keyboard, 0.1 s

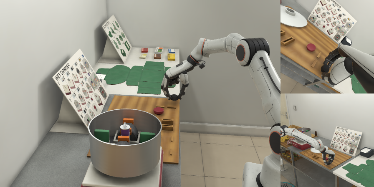R 187 707 1551, 0 100 0, -99 0 11, 30, tips 22 41 176, 34 92 178, 9 92 178, -14 59 80, -31 59 73. Base. Camera 1541, 0 41 91, 100 -1 0

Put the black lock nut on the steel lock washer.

> a5 r14 s15 q3 x15
